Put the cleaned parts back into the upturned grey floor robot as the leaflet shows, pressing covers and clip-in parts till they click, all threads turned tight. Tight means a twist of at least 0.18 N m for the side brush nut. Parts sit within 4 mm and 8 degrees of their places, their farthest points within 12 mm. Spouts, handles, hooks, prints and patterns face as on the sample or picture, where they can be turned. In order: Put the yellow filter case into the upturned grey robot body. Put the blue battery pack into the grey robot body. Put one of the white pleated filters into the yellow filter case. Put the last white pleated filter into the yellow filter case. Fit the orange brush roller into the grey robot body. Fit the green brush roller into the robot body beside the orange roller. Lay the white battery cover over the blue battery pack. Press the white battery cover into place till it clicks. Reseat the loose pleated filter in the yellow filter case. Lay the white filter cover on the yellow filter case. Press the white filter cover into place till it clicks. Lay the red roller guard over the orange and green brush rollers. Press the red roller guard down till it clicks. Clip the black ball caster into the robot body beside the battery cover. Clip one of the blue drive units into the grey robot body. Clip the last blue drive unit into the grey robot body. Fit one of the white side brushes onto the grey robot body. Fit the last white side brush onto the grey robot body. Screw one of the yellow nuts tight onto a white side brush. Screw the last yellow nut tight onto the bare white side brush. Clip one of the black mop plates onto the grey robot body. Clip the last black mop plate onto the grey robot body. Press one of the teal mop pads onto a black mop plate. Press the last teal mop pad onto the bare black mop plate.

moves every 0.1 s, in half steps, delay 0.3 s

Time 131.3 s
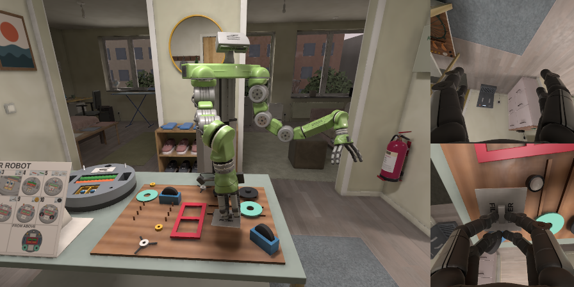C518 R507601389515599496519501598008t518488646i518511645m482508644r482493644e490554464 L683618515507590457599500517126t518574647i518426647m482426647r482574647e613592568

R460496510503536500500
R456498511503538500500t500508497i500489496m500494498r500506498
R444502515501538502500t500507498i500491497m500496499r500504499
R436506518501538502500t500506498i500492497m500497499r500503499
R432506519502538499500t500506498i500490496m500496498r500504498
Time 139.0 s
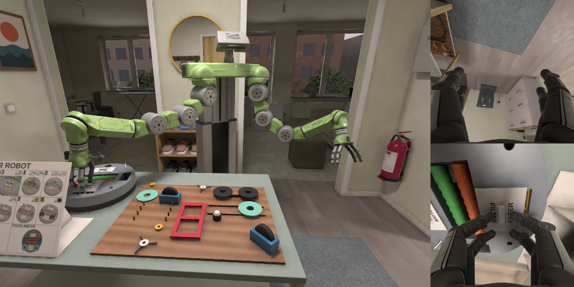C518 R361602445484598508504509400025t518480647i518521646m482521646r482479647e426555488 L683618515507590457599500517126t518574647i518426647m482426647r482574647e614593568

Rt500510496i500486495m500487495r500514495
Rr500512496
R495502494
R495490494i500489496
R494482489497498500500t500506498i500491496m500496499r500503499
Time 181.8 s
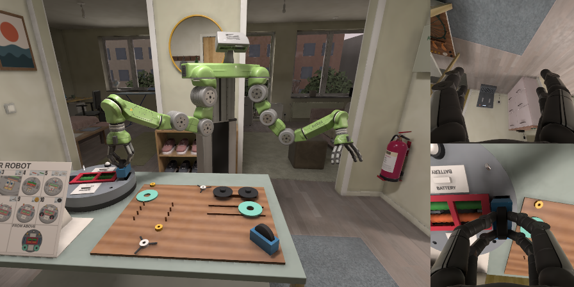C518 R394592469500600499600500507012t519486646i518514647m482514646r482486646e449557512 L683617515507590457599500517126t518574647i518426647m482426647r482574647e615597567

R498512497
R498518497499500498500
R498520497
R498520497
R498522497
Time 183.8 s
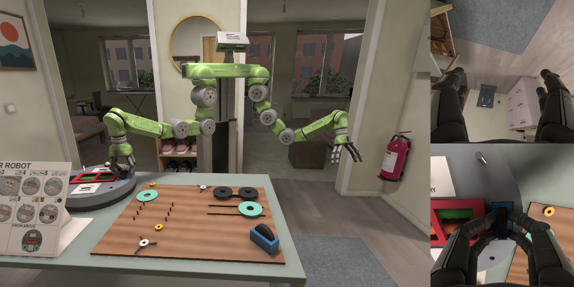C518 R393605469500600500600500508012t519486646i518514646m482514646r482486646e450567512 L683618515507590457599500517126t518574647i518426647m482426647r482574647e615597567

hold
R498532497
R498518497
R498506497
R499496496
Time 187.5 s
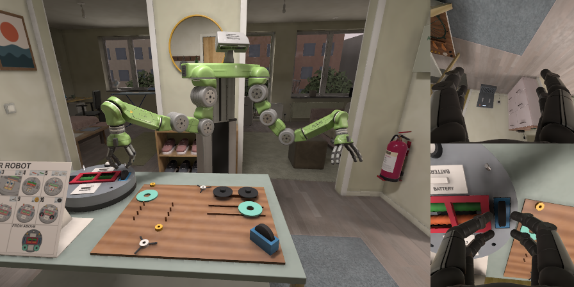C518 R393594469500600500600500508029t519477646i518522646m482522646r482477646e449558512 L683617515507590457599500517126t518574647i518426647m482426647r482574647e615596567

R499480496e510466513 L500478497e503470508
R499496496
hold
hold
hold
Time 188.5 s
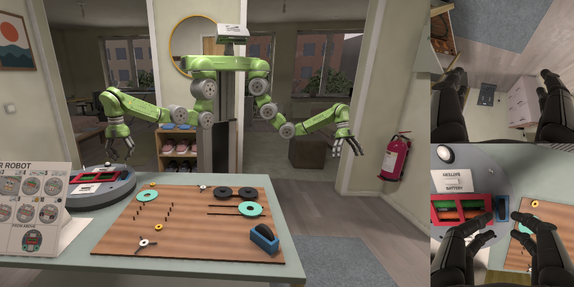C518 R394584469500600500600500508029t519477646i518522646m482522646r482477646e449549512 L683608515507590457599500517126t518574647i518426647m482426647r482574647e615587567

B502497551
B502496561
B503496568
B503495572
B503495573
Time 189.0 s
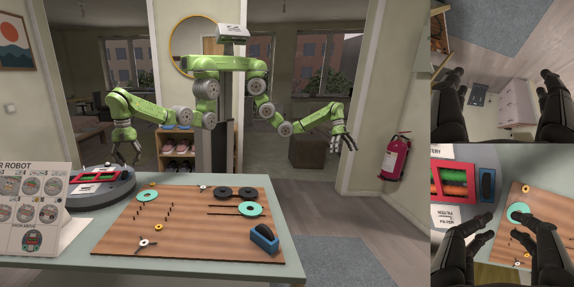C518 R409585452500600500598500521029t519477646i518522646m482522646r482477646e456549504 L690608537513590458595500530126t518574647i518426647m482426647r482574647e616587577

B502495571
L499502496 B502496566
B502496558
B502497547
B502497534
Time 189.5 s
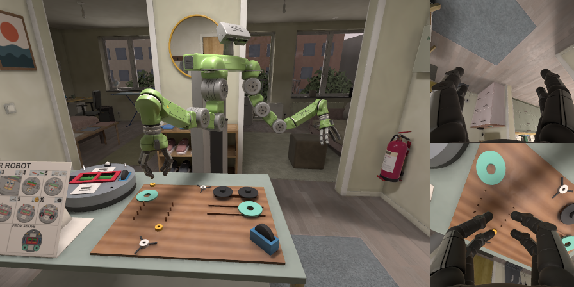C518 R446585425500600500589500547029t519477646i518522646m482522646r482477646e478549488 L694608582524590463584500554126t518574647i518426647m482426647r482574647e612587601

B502497520
hold
hold
hold
hold
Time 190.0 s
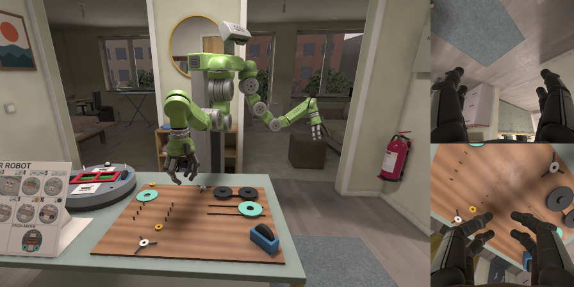C518 R467585415500600500581500558029t519477646i518522646m482522646r482477646e492549482 L692608604528590467576500565126t518574647i518426647m482426647r482574647e606587615

hold
hold
hold
R532514476 L500502497
R566524455
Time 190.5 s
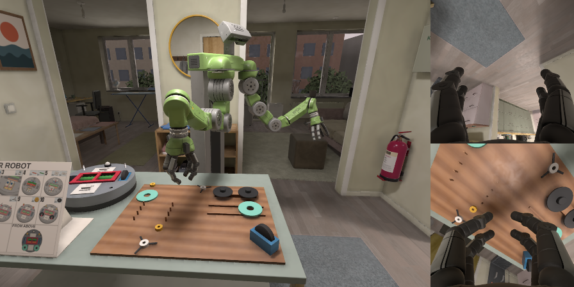C518 R466584416500600500582500558029t519477646i518522646m482522646r482477646e492549483 L692608604528590467576500565126t518574647i518426647m482426647r482574647e606587615

R585528443
R591528439e532504466
R594526439e534492465
R594524439e537492462
R593522437e536500455 Le504498502
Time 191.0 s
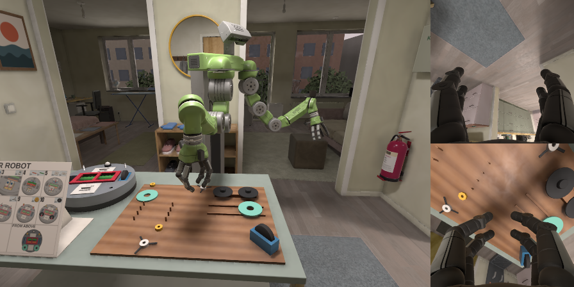C518 R481589407500600501582500558029t519477646i518522646m482522646r482477646e496552478 L692608604528590467576500565126t518574647i518426647m482426647r482574647e606587615

R593518437
R593512437
R594510439
R593510440
R588514441
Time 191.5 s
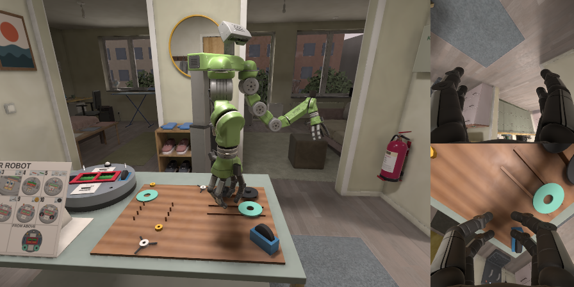C518 R506594391500600501582500558029t519477646i518522646m482522646r482477646e506551466 L692608604528590467576500565126t518574647i518426647m482426647r482574647e606587615

R571528451
R548538467
R524530482
hold
hold
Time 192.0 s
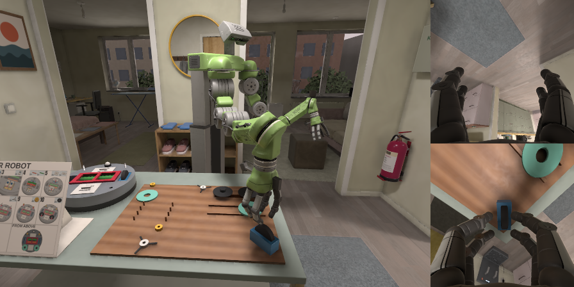C518 R529598377499600501582500558029t519477646i518522646m482523646r482477646e517548452 L692608604528590467576500565126t518574647i518426647m482426647r482574647e606587615

hold
hold
hold
R496504498
hold
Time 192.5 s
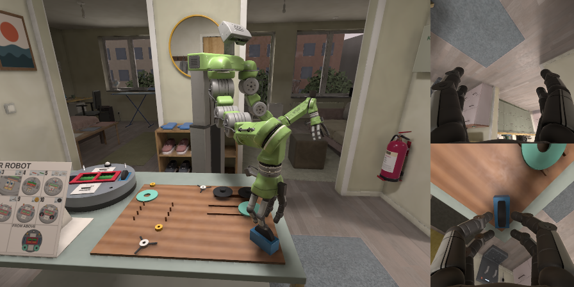C518 R531600376500600500582500558029t519477646i518522646m482523646r482477646e519548451 L692608604528590467576500565126t518574647i518426647m482426647r482574647e606587615

hold
hold
R497518500
R497532500
R497538500
R499534498
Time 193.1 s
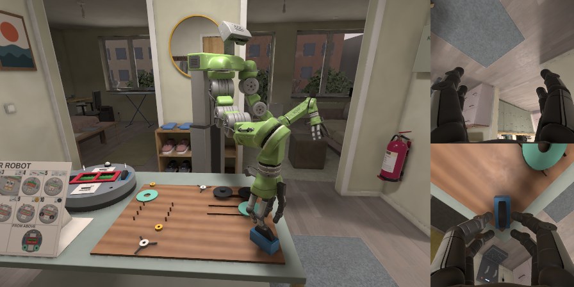C518 R531600376500600500582500558029t519477646i518522646m482523646r482477646e519549451 L692608604528590467576500565126t518574647i518426647m482426647r482574647e606587615

R499530498
R499528498
R500518497
hold
hold
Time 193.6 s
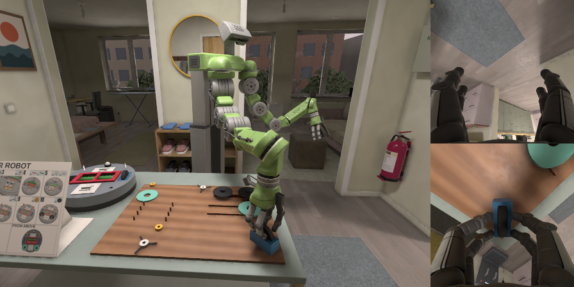C518 R530609376500600500582500558029t519477646i518522646m482523646r482477646e519553451 L692608604528590467576500565126t518574647i518426647m482426647r482574647e606587615

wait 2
Rt500502500i500497500m500498500r500502500
Rt500504500i500495500m500496500r500504500
R499504498m500495500
Rt500504500i500495500m500495500r500504500
Rt500504500i500495500m500495500r500504500
Rt500504500i500495500m500495500r500504500
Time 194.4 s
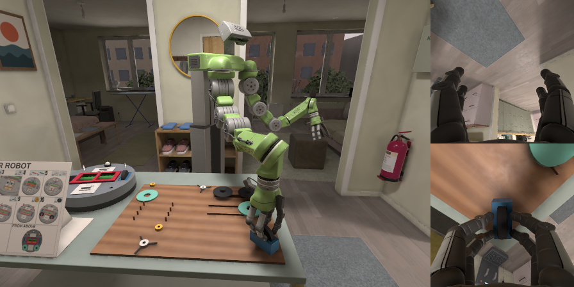C518 R530610376500600500582500558024t519480646i518519647m482520646r482479646e519554451 L692608604528590467576500565126t518574647i518426647m482426647r482574647e606587615

Rt500504500i500495500m500495500r500504500
Rt500499500i500500499m500499500r500504500
Rt500503499i500494498m500495498r500505499
Rt500510496i500485494m500486494r500513495
Rt500516493i500477489m500478489r500520490
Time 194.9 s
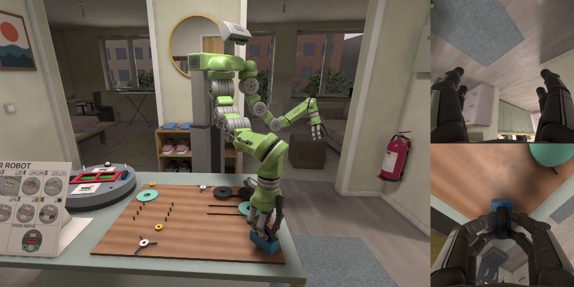C518 R531610376500600500582500558015t519484647i518515647m482515647r482484647e519554451 L692608604528590467576500565126t518574647i518426647m482426647r482574647e606587615

Ri500477489m500477489r500522489
R499500498m500478490r500521490
R499480498i500478490
R498456497
R499438498m500479490
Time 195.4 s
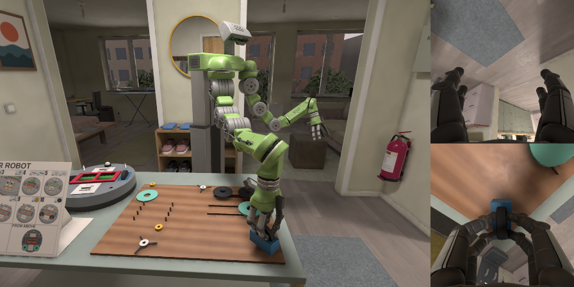C518 R531610376500600500582500558012t519485646i518513646m482514646r482486646e519554451 L692608604528590467576500565126t518574647i518426647m482426647r482574647e606587615

R497428500
R499422498
R499426498
R499442498
R499460498
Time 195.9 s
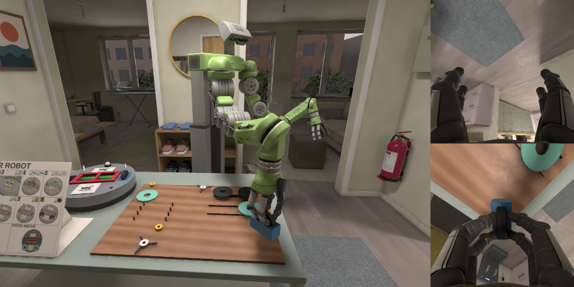C518 R530595376500600500582500558012t519485646i518513646m482513646r482486646e519548451 L692608604528590467576500565126t518574647i518426647m482426647r482574647e606587615

R499480498
hold
hold
hold
B496498495
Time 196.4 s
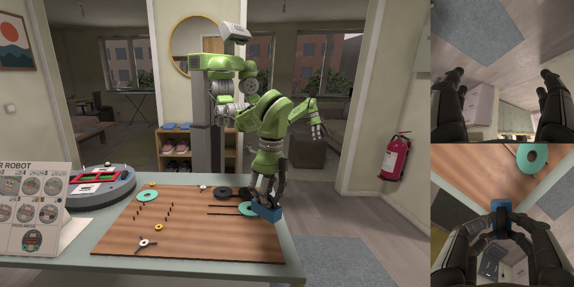C518 R531583376500600500582500558012t519485646i518513646m482513646r482486646e519539450 L692608604528590467576500565126t518574647i518426647m482426647r482574647e606587615

B484494482
B471489467
B465487460
B469488465
B482493480
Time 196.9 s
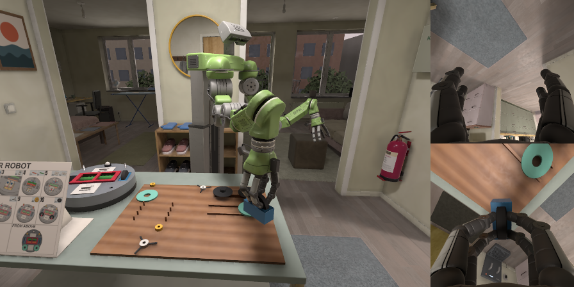C518 R521583376499600500584501555012t519485646i518513646m482513646r482486646e513539450 L690610598526590466578501562126t518574647i518426647m482426647r482574647e604587613

B490495488
B485492480
B473487467
B467484461
B471485467
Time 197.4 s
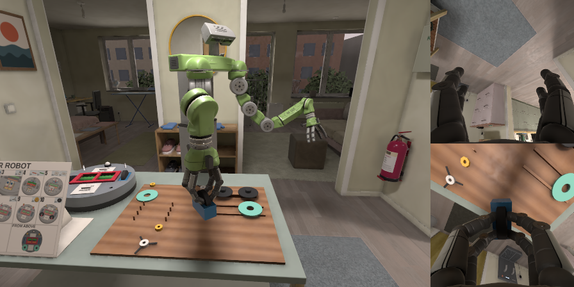C518 R486582381500600500589500546012t519485646i518513646m482513646r482486646e486538452 L676608584524590463584500554126t518574647i518426647m482426647r482574647e594587606

R485502496 B483491482
B489494487
R534502485501500504500 B484490478
B474483464
R482508489 B470480459
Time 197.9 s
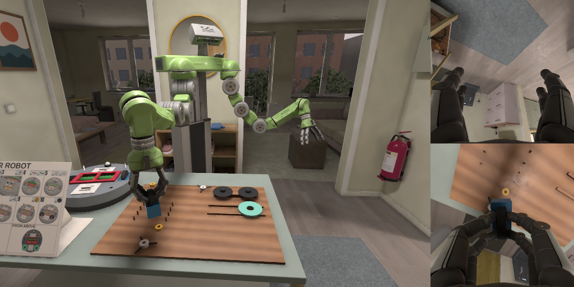C518 R446583386502600500593498536012t519485646i518513646m482513646r482486646e457538458 L658605568521590461589498545126t518574647i518426647m482426647r482574647e581587598

B475483466
R482504493499500498500 B487490483
hold
hold
R523502488
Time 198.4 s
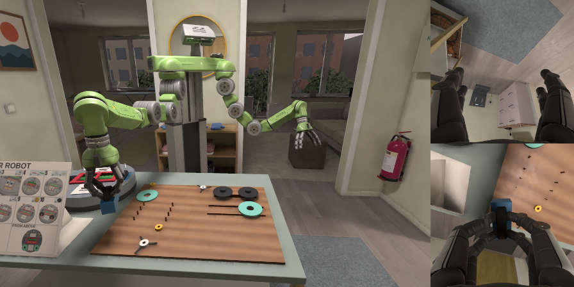C518 R409584394502600500597498525012t519485646i518513646m482513646r482486646e429538464 L641605550516590459594499534126t518574647i518426647m482426647r482574647e568588590

hold
R474508495
hold
hold
hold
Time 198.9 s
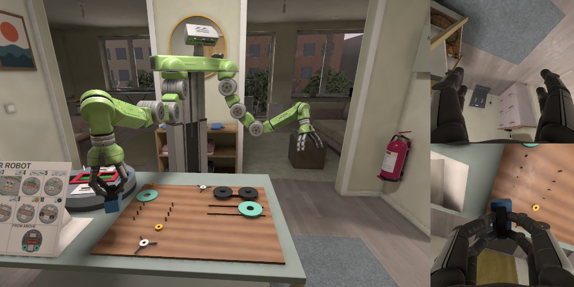C518 R415583393499600500597501525012t519485646i518513646m482513646r482486646e428538464 L646609550514590459594501534126t518574647i518426647m482426647r482574647e568587589

hold
R491502522 L503506498
R469504556500504500500
R456506578
R453504588502504499500
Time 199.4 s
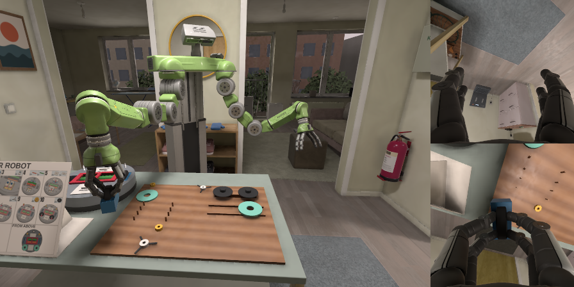C518 R413583394500600500597501525012t519485646i518513646m482513646r482486646e428538464 L644608550515590459594500534126t518574647i518426647m482426647r482574647e568587589

R455504589504504499500
R455504586504506499500
R448506584503506500500
R443506583503504500500
R437504580504504499500
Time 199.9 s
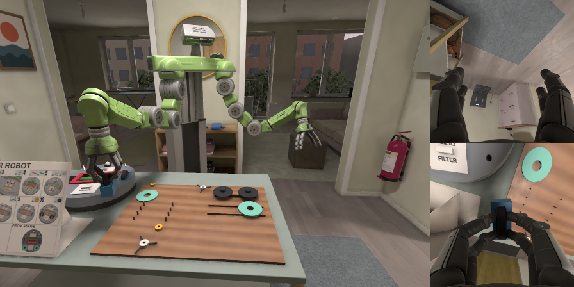C518 R401583417500600499598500522012t519485646i518513646m482513646r482486646e425546482 L644608550515590459594500534126t518574647i518426647m482426647r482574647e567587589

R433504578504506499500
R428506574 L499502496
R423506568503504500500
R417504560502506499500
R411504552502506499500
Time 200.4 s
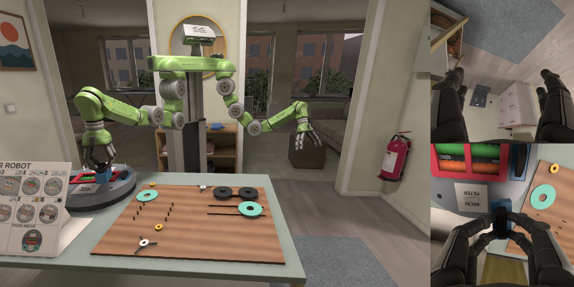C518 R385583440500600499599500517012t519485646i518513646m482513646r482486646e422548499 L644608550515590459594500534126t518574647i518426647m482426647r482574647e568587589

R407506543503504500500
R402506533501504502500e457494512 Le503498508
R399504529501504502500e450492507
R399504526501506502500e449484508
R404512525e450482510
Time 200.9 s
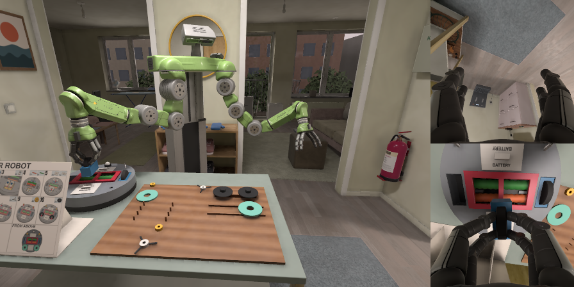C518 R362583456501600500599499513012t519485646i518513646m482513646r482486646e413548505 L644608550515590459594500534126t518574647i518426647m482426647r482574647e568587589

R410522523500504503500i500479491m500479491r500521490e451494512 Le503498508
R434540515500504503500e467516512 Le502496509
R462552506
R484540499
hold
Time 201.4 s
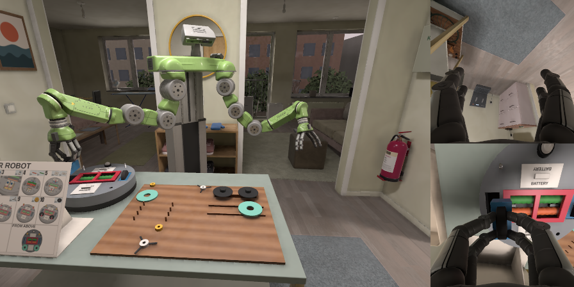C518 R337586464501600501600499508012t519485646i518513646m482514646r482486646e397546504 L644608550515590459594500534126t518574647i518426647m482426647r482574647e568587589

hold
hold
R494508495
R489514496500500497500
R489514496502502496500
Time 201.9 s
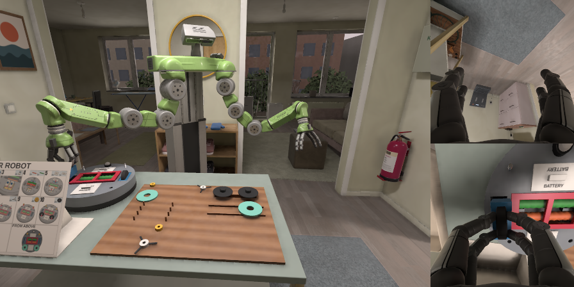C518 R334591464500600500600500508012t519485646i518513646m482514646r482486646e394551504 L644608550515590459594500534126t518574647i518426647m482426647r482574647e568587589

R490512497
R493508498
R498506497
hold
hold
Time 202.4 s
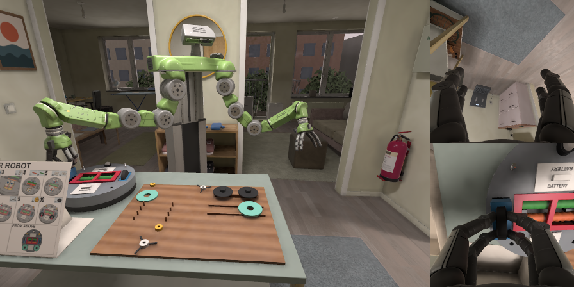C518 R332594464502600501600498507012t519485646i518513646m482514646r482486646e393551503 L644608550515590459594500534126t518574647i518426647m482426647r482574647e568587589

R496508495
R496514495501500502500
R498518497
R499522496
R499516496
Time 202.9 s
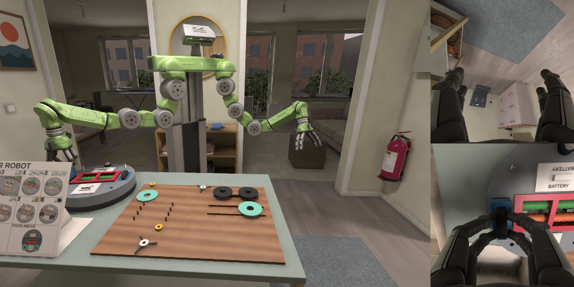C518 R333594464501600501600499507012t519485646i518513646m482514646r482486646e393551503 L644608550515590459594500534126t518574647i518426647m482426647r482574647e568587589

hold
R496504495
hold
R496506495
R498520497
R498534497
